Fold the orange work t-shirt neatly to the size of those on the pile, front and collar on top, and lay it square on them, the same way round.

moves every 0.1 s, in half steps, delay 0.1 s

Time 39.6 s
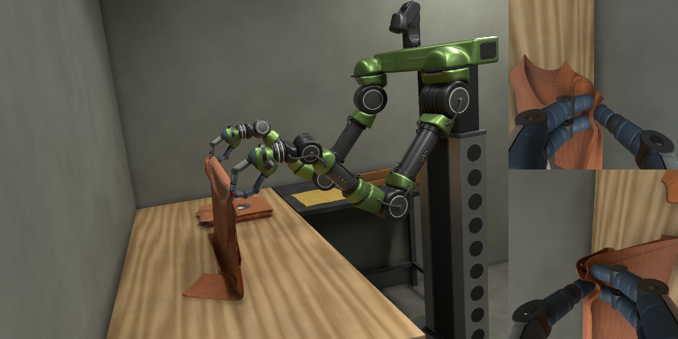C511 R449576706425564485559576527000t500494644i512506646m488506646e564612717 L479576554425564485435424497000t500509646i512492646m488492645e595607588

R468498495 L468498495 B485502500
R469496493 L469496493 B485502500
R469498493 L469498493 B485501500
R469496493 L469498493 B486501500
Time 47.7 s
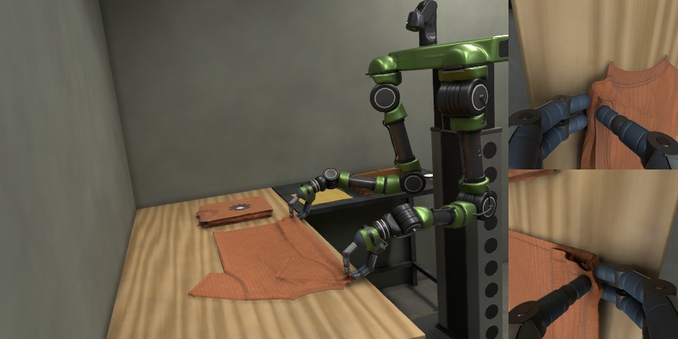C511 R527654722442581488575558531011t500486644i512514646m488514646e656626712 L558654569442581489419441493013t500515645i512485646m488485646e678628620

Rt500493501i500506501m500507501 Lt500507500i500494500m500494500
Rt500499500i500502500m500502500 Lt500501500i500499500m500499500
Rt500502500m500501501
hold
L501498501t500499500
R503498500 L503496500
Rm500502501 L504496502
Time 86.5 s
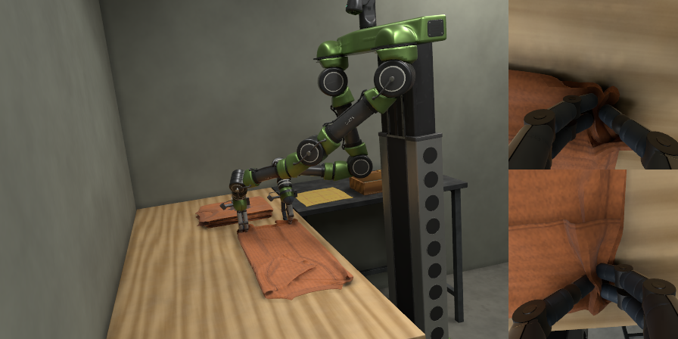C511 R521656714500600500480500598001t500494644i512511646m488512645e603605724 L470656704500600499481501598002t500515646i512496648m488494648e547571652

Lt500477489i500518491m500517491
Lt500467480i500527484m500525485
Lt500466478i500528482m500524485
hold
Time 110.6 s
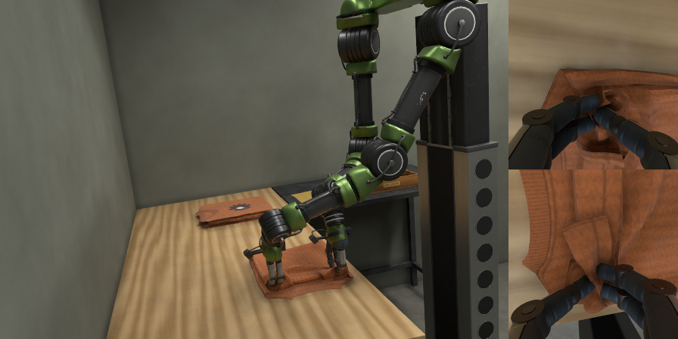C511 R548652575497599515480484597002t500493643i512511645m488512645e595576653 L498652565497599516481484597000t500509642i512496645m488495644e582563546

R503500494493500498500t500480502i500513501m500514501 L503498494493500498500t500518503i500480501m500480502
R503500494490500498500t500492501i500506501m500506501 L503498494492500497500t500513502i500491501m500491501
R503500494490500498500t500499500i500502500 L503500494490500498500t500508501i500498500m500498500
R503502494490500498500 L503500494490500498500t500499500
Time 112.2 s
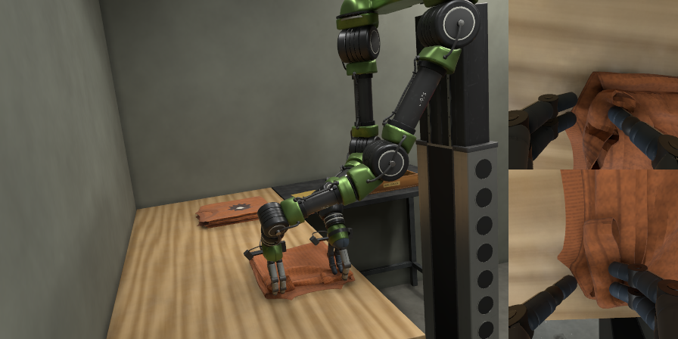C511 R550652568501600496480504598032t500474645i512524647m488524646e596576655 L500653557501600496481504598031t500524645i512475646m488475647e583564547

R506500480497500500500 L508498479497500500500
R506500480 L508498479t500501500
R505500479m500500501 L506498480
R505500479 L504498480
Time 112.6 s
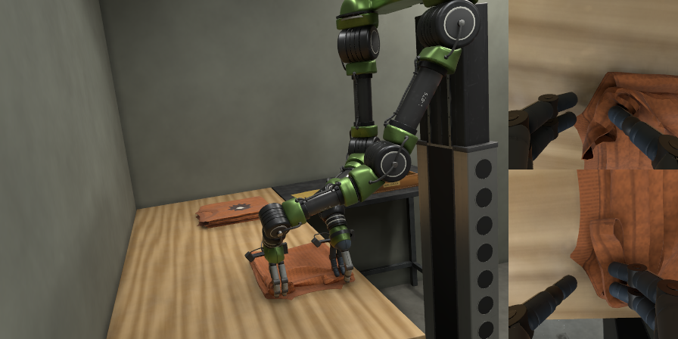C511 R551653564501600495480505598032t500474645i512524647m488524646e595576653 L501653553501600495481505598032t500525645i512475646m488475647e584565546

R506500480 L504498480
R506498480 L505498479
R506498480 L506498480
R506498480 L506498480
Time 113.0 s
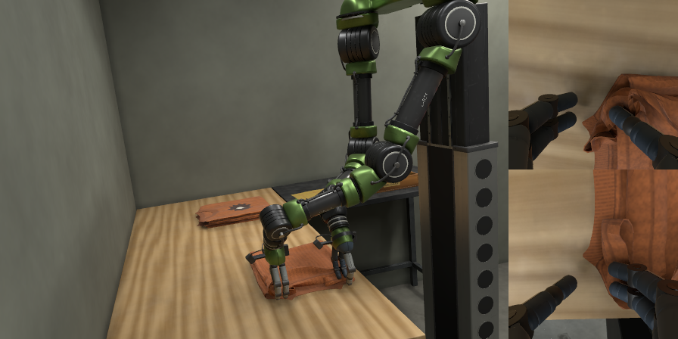C511 R552653560501600495480505598032t500474645i512524647m488524647e593576651 L501653550501600495481505598032t500525645i512475646m488475647e584565545

R506498480 L505498482
R505498482 L505498482
R505496482 L506496480
R506492480 L506492480
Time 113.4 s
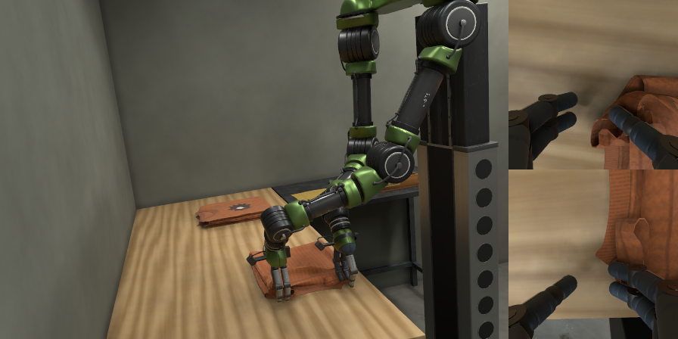C511 R552652556501600495480505598032t500474645i512524647m488524647e592576648 L502653546501600495481505598032t500525645i512475646m488475647e585565544

R506488480 L506488480
R506484483 L506484483
R505480487 L506480486
R503476492 L504476493
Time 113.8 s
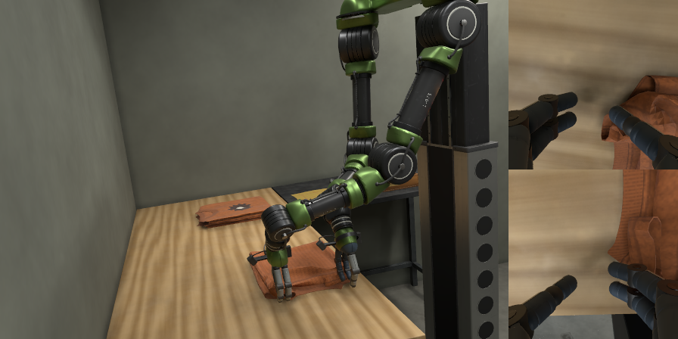C511 R553650553501600495480505598032t500474645i512524647m488524647e591576646 L503650542501600495481505598032t500525645i512475646m488475647e586566542

R501474499 L501474499
R500470503503500500500 L501470504503500500500
R500466508504500502500 L500466508
R500464511507500502500 L500462511506500500500
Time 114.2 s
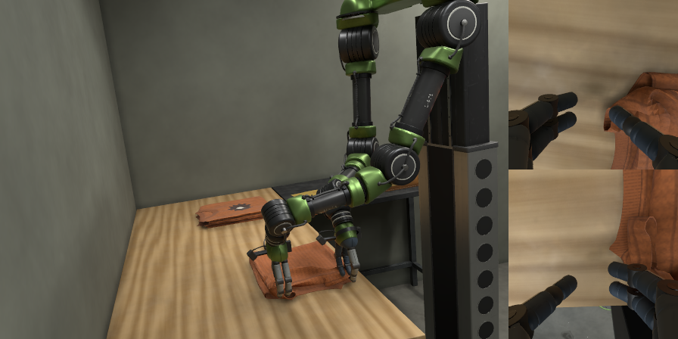C511 R553646553501600496480504598032t500474645i512524647m488524647e591576646 L503646542501600496481504598032t500525645i512475646m488475647e588567542

R500464514 L498462513506500500500
R501470513506500500500 L500470511506500500500
R500480511 L500480508504500502500
R500490506 L501488507
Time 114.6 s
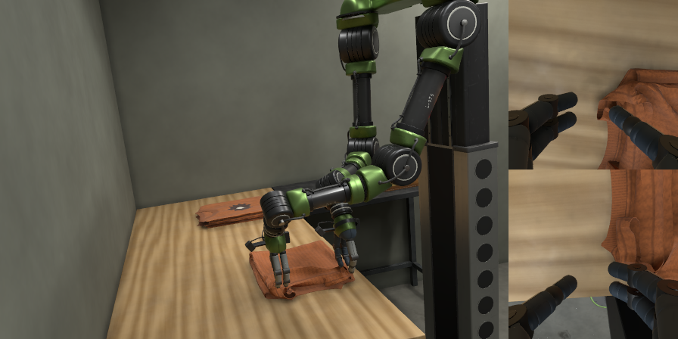C511 R553640555500600499480501598032t500474645i512524647m488524647e592576647 L502640544500600499481501598032t500525645i512475646m488475647e589567543

R500496503 L501494504
hold
hold
R501498507 L503498506
R502496514 L504498510
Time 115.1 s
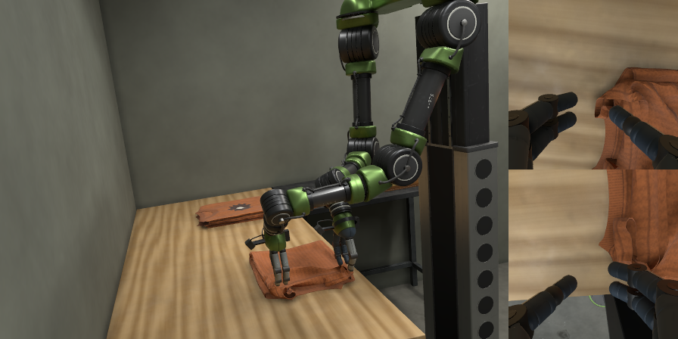C511 R553639555500600500480500598032t500474645i512524647m488524647e592576647 L502639545500600500481500598032t500525645i512475646m488475647e589567543

R500494527500502500500 L506498521
R499494540 L507498531503500500500
R495494556500504500500 L510498543504500502500
R495492571500504500500 L515500551504500502500
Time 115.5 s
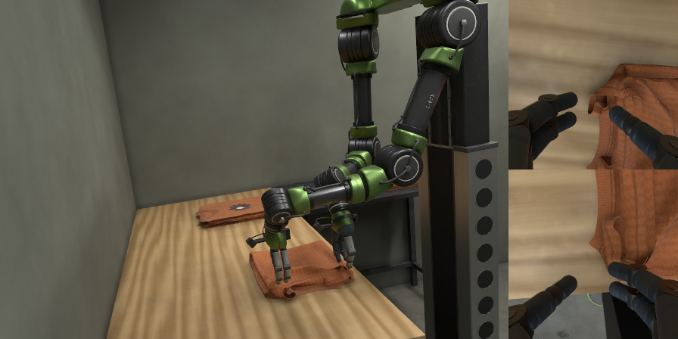C511 R552638560500600499480501598032t500474645i512524647m488524647e593576650 L503639548500600501481500598032t500525645i512475646m488475647e590568544

R491490582501506501500 L521500560504500502500
R490492589501508501500 L523500563507500502500
R488494590500510500500 L526498566
R486496590500510500500 L529500563507500502500
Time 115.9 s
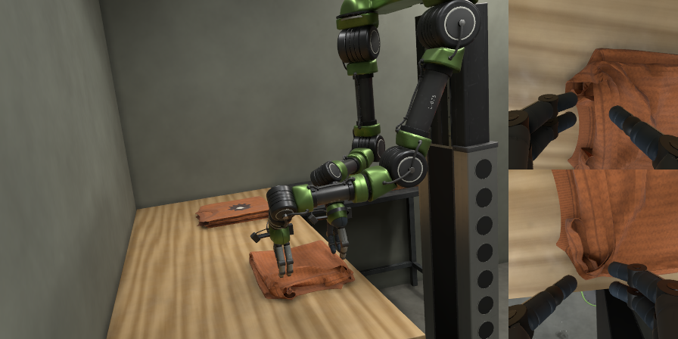C511 R550637575500600500485500599032t500474645i512524647m488524647e599576660 L506639559499600504481496598032t500525645i512475646m488475647e594570547

R484498591500510500500 L533502565507500502500
R480500593501512501500 L539506565507500502500
R477502595501516501500 L544510565508500500500
R473502597501518501500 L547516565510500502500
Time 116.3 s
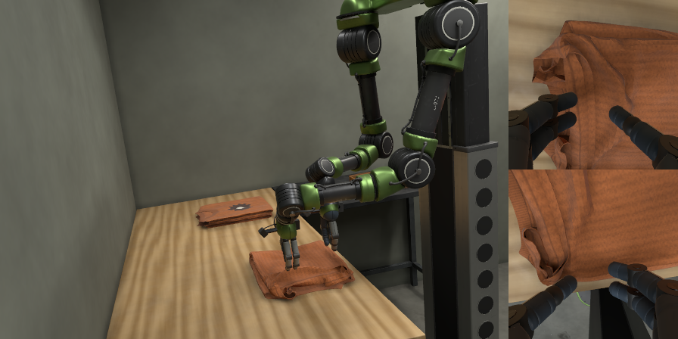C511 R547637591500600499491501600032t500474645i512524647m488524647e608575667 L512640571499600507481492598032t500525645i512475646m488475647e601572549

R474504592501518501500 L549522561
R474504584501516501500 L542524554507500502500
R479506569501516501500 L530528538
R481506553500514500500 L518530525504500502500
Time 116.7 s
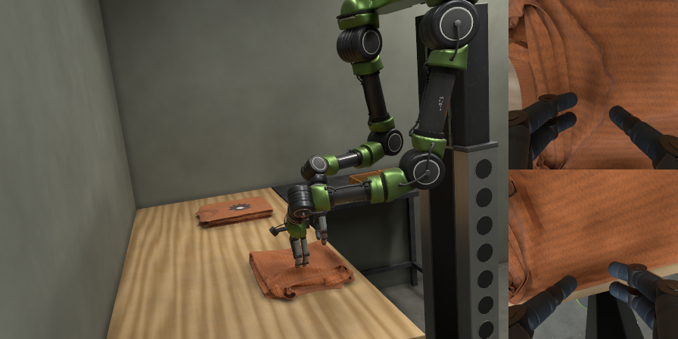C511 R542637608500600499502501600032t500474645i512524647m488524647e617573667 L520644582498599512481488597032t500525645i512475646m488475647e608574551

R486506541501510499500 L507532513
R488506531503508500500 L503532509
R492504521501506501500 L501530504
R495502513 L500526503
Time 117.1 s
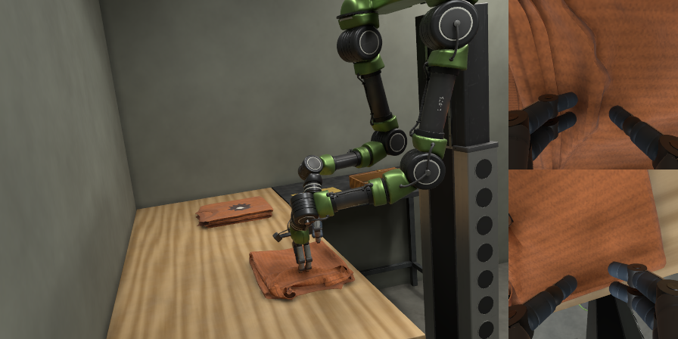C511 R539639615500600499509501600032t500474645i512524647m488524647e620573665 L521650584497599513481487597032t500525645i512475646m488475647e609574552

R498502507500504500500 L501520501
L503512500
L503506500
hold
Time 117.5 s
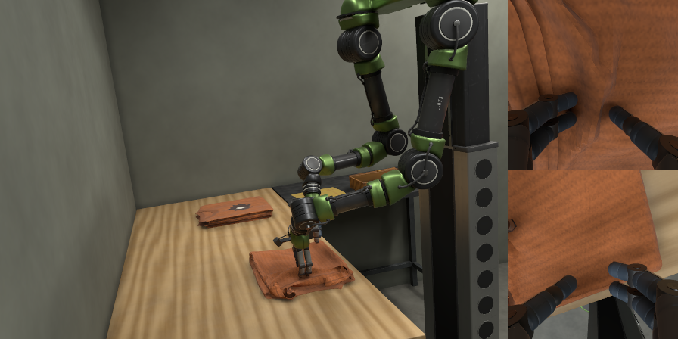C511 R538639616500600499511501599032t500474645i512524647m488524647e620573664 L521653584497599513481487597032t500525645i512475646m488475647e608574552

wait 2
L503498497
L502498493
L503498486
L506498480
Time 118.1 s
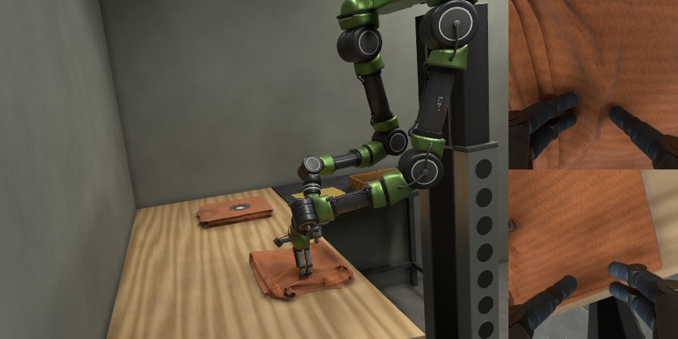C511 R538639616500600499511501599032t500474645i512524647m488524647e620573664 L521653584497599513481486597032t500525645i512475646m488476647e608574552

L508498476
L508498473
L507498472
L507498472
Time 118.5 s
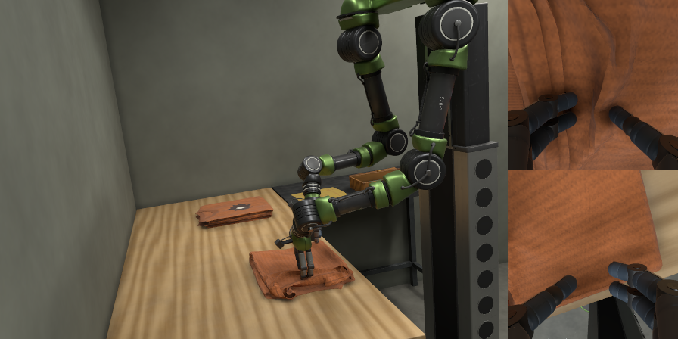C511 R538639616500600499511501599032t500474645i512524647m488524647e620573664 L522653580497599513481486597032t500525645i512475646m488476647e609574551

L507498472
L507498472
L508500471
L508500471
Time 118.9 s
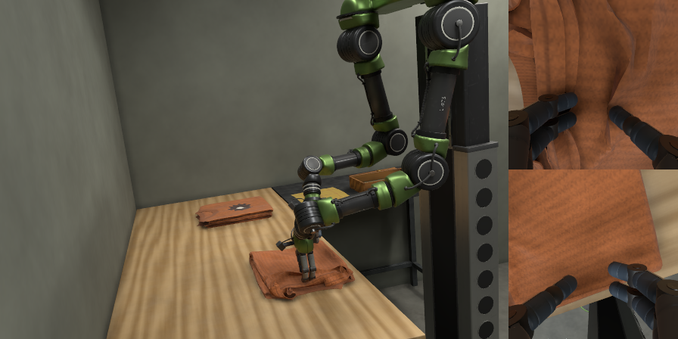C511 R538639616500600499511501599032t500474645i512524647m488524647e620573664 L523653575497599513481486597032t500525645i512475646m488476647e610574550

L509500472
L508498471
L508498471
L507498469
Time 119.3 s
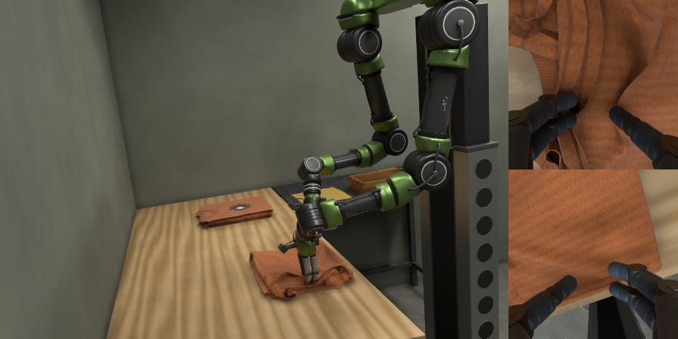C511 R538639616500600499511501599032t500474645i512524647m488524647e620573664 L524653570497599513481486597032t500525645i512475646m488476647e611575549

L507498469
L507498469
L508498471
L508500471
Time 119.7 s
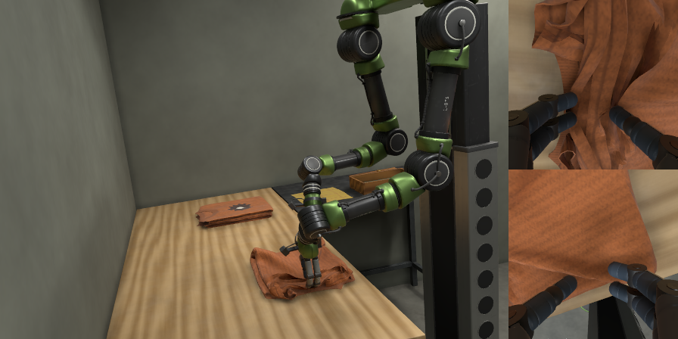C511 R538639616500600499511501599032t500474645i512524647m488524647e620573664 L525653564497599513481486597032t500525645i512475646m488476647e612575548

L507500472t500499500
L507498472
L508496471499500499500
L508494471496500498500
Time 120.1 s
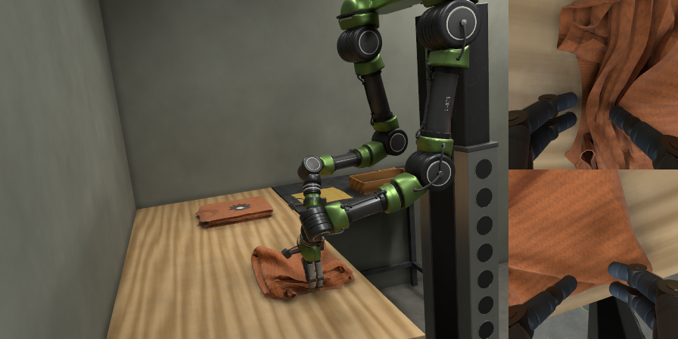C511 R538639616500600499511501599032t500474645i512524647m488524647e620573664 L526653559497599513481486597032t500525645i512475646m488476647e612575547

L508490473494500500500
L506486478493500498500
L500480486493500498500
L497476494493502498500
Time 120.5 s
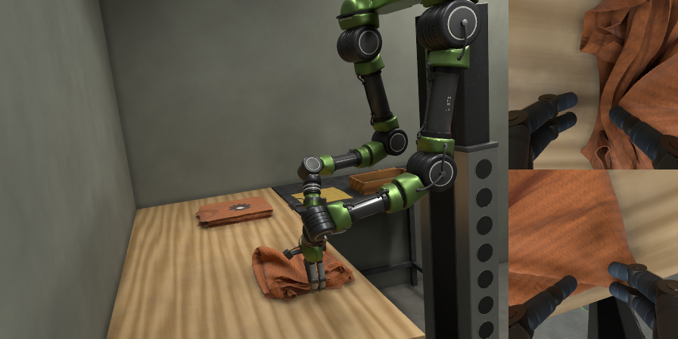C511 R538639616500600499511500599032t500474645i512524647m488524647e620573664 L527652554498599511481489597032t500525646i512475646m488476647e613575547

L492468497492506500500
L487462498490508498500
L482456498487510498500
L482456498490510498500
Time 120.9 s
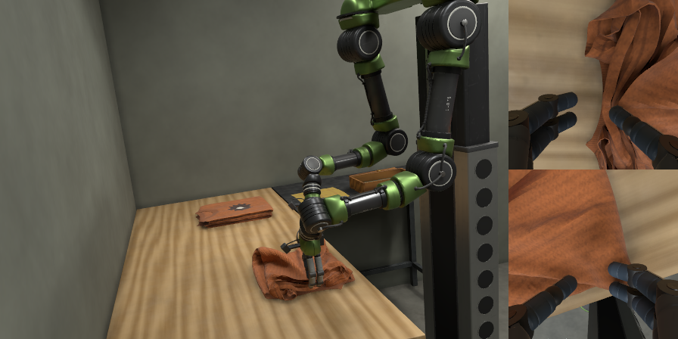C511 R538639616500600500511500599032t500474645i512524647m488524647e620573664 L526647553499600506483494598032t500525646i512475646m488476647e613575547

L485462498492508500500
L492474500494506500500
L494484500
L499492499499502499500
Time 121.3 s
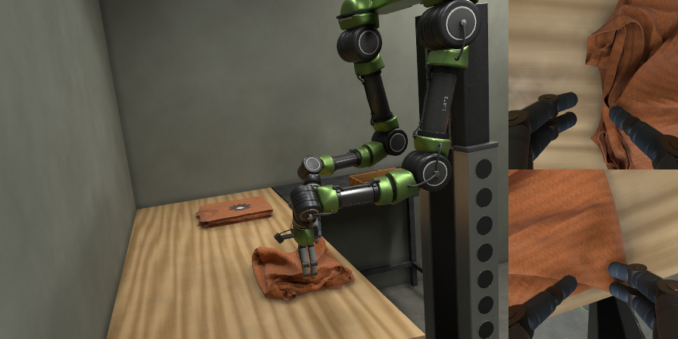C511 R538639616500600500511500599032t500474645i512524647m488524647e620573664 L523640553500600500488500599032t500525646i512475646m488476647e610574547

hold
hold
hold
hold
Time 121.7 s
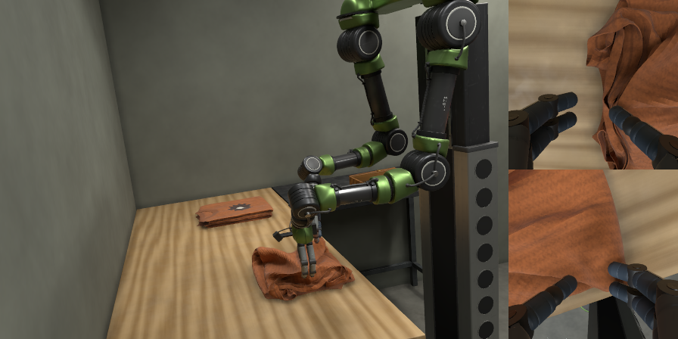C511 R538639616500600499511500599032t500474645i512524647m488524647e620573664 L522639552500600499489501599032t500525646i512475646m488476647e609574547

L501498501
hold
Rt500496500i500505500m500505500 Lt500504500i500496500m500496500
R503498497500498500500t500488500i500513500m500513500 L500498500t500514500i500488500m500487500
R505496490t500487500i500513500m500514500 L497498500t500523500i500480500m500480500
R508494479500496500500 L493498501500498500500t500522500i500478500m500478500
R511492471500494500500 L489496502
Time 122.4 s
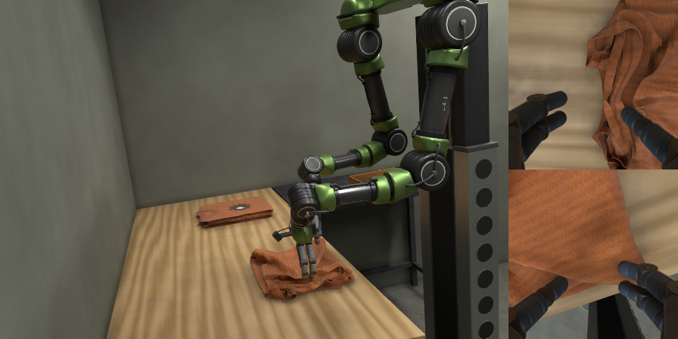C511 R539639615500600500510500599055t500463645i512535647m488535647e620573665 L522639552500600499489501599064t500542646i512461647m488461647e609574547

R514490457500492500500i500502500 L484496504500496500500
R516488447500490500500 L480496502500496500500
R519486436500488500500 L477496502500494500500
R519486430499486501500 L473494503
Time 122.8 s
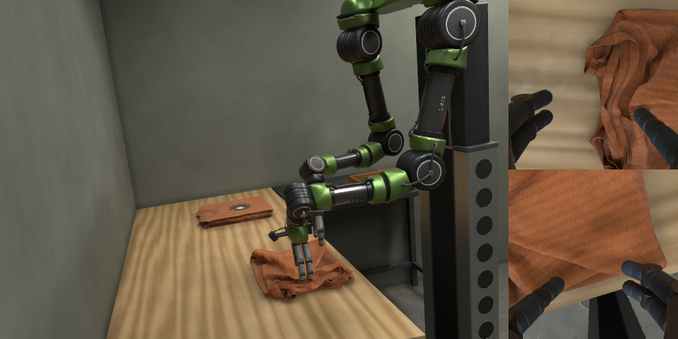C511 R541637607500600500505500600060t500461645i512537647m488538647e617573667 L518639553501600499487501599084t500552646i512450647m488450647e606574547

R521490426499486501500 L473494503499496501500
R521492426500486500500 L474496505
R520494427500486500500 L474498505501498501500
R517496430499486499500 L477500505
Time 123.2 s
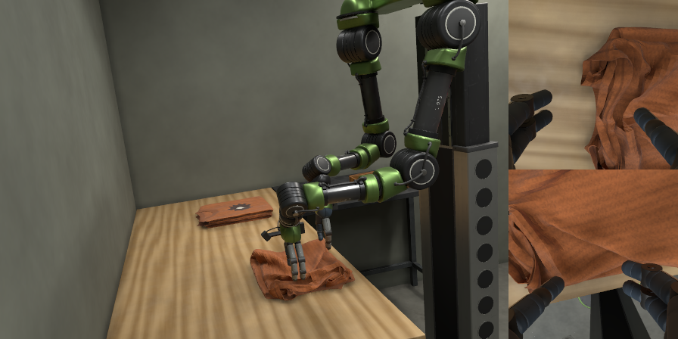C511 R544636594500600500496500600060t500461645i512538647m488538647e611574667 L513638553500600499485501599085t500552646i512450647m488450647e602572547

R517500430499488499500 L477500505
R514502430499488499500 L480502505
R514506433499488501500 L480504505
R511508435499488501500 L481504504
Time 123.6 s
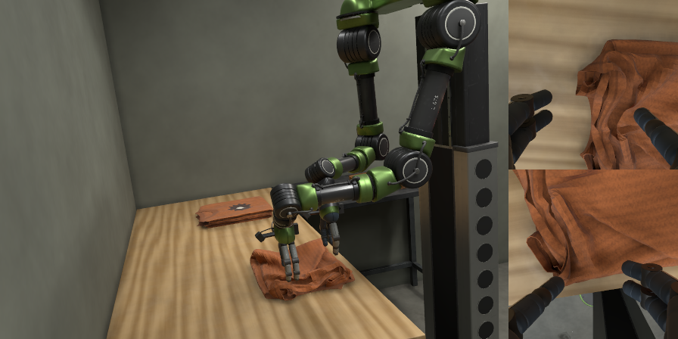C511 R547636581500600500488500599060t500461645i512538647m488538647e603576663 L509638554500600500484500599085t500552646i512450647m488450647e597571546

R511510441500490500500 L483506505
R509510448500492500500 L486506505
R507510458499494499500 L490506504
R505508468497494500500 L494504503
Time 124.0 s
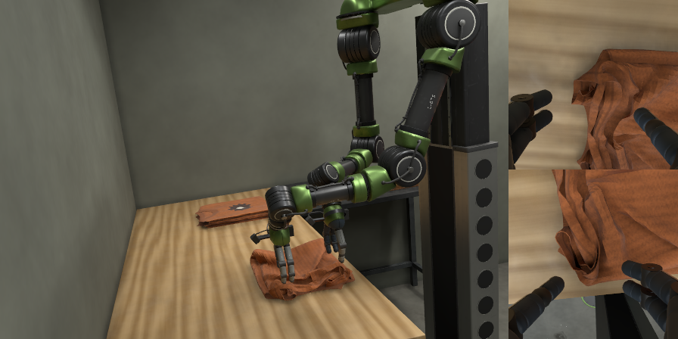C511 R548638570500600500482500598060t500461645i512538647m488538647e597576657 L506640555500600500484500599085t500552646i512450647m488450647e593569546

R504504477 L497502503
R503504486 L497500503
R503502494500498500500
hold
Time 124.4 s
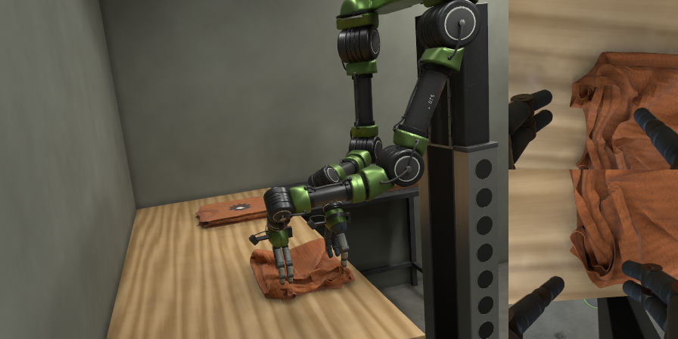C511 R549639566500600499480501598060t500461645i512538647m488538647e595576654 L505640555500600500484500599085t500552646i512450647m488450647e592569546

hold
hold
R501502501 L501502501
R501506501 L501506501497500500500
R501514501 L503512500
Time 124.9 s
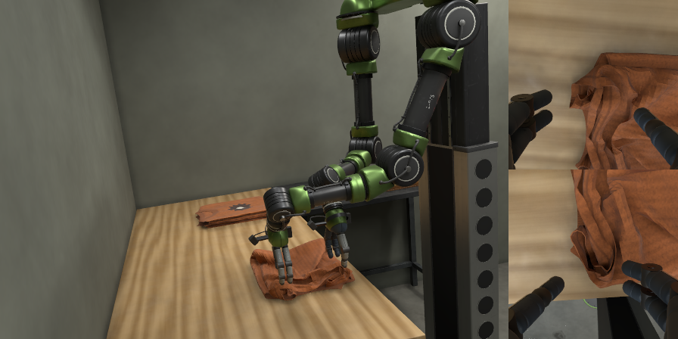C511 R549639566500600500479500598060t500461645i512538647m488538647e595576654 L504641555500600500484500599085t500552646i512450647m488450647e592569546

R503520503 L504520502496500498500
R504530504497500500500 L504528502496500498500
R503536506 L503534503494500500500
R504542507496500498500 L503538503494500500500
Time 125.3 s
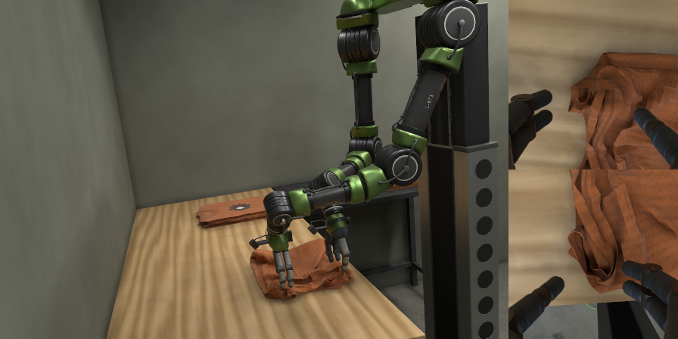C511 R549644567500600499479501598060t500461645i512538647m488538647e595576654 L505645555501600497484503599085t500552646i512450647m488450647e591568547

R503542506 L506538503494500500500
R503538506497500500500 L504534502494500500500
R504530504 L504528502
R503520503497500500500 L501518501497500500500
